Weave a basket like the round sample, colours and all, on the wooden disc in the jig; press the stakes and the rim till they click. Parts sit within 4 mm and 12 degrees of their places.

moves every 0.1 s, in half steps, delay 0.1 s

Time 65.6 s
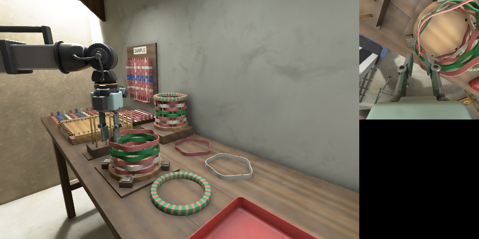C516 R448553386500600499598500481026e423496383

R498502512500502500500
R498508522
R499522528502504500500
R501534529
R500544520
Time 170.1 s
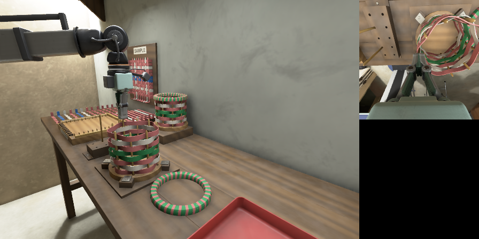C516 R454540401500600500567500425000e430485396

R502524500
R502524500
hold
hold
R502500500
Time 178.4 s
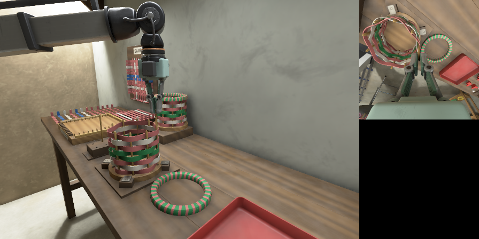C516 R483532384502600499598498478005e458478382

R500550500
R500534500
R500518500
hold
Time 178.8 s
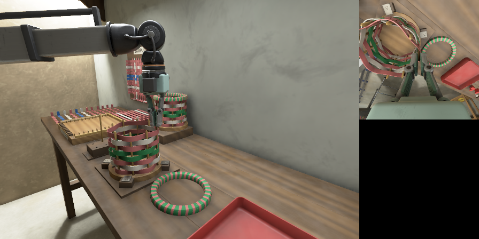C516 R483541384502600499598498478005e457486382

hold
hold
R500500500500500500510
R500500500500500500507
hold
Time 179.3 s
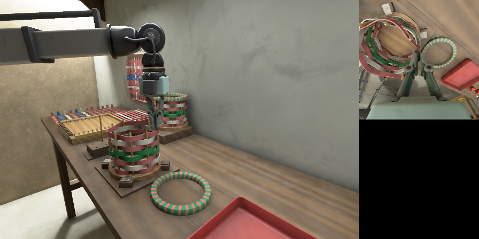C516 R483542384502600499598498478005e457487382

hold
R500498500
R500486500500500502500
R500474500501500504500
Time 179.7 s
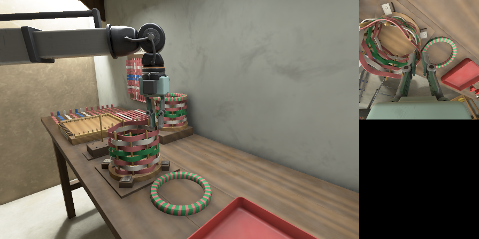C516 R483542384502600499598498478013e457487382

R500472500
hold
hold
hold
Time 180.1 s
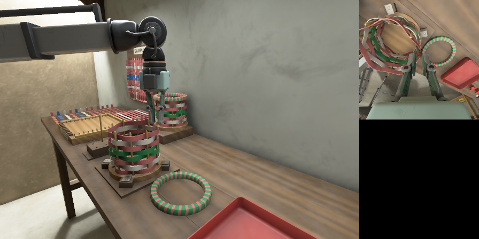C516 R483538384500600500598500478013e458483382

R500500500500500500487
hold
hold
hold
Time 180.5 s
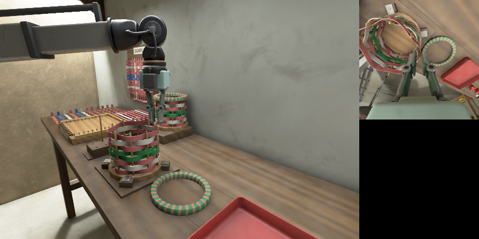C516 R483538384500600500598500478012e458483382

R500502500
R500510500
R500520500
R500524500
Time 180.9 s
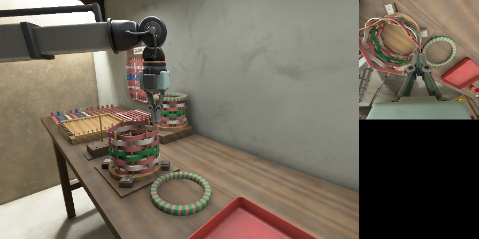C516 R483539384500600500598500478000e458483382

R500524500
R502522500
R502524500
R502526500
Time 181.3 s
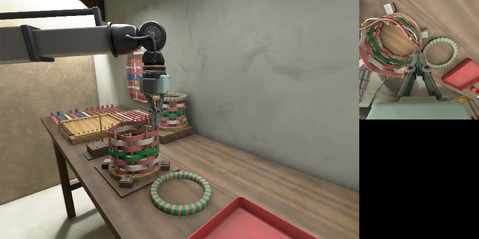C516 R483541384500600500598500478000e458486382

R502524498
hold
hold
R502500500
R500478502500500502514
